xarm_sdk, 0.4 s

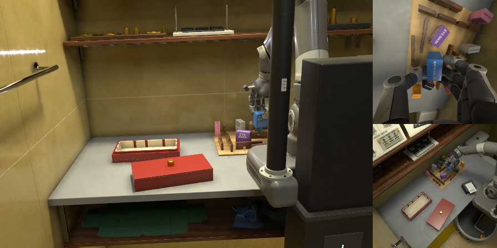R 549 -19 176, 26 -2 -97, 96 9 25, 33, tips 0 -30 176, 30 26 178, 0 26 178, -30 25 178. Camera -865 492 606, 95 -11 -31, -13 -99 -4
arm.set_servo_cartesian([549.1, -19.2, 175.6, 165.3, 2.3, 94.7])
arm.set_gripper_position(182)
arm.move_thumb(0.0, -29.9, 175.8)
arm.move_index(30.3, 25.5, 177.8)
arm.move_middle(0.0, 25.9, 177.9)
arm.move_ring(-30.3, 25.3, 177.7)

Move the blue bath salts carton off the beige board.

arm.set_servo_cartesian([487.6, 51.6, 165.8, 165.7, 2.3, 94.8])
arm.set_gripper_position(99)
arm.move_thumb(0.0, -25.5, 174.8)
arm.move_index(30.3, 23.7, 177.1)
arm.move_middle(0.0, 23.2, 177.1)
arm.move_ring(-30.3, 23.1, 177.2)
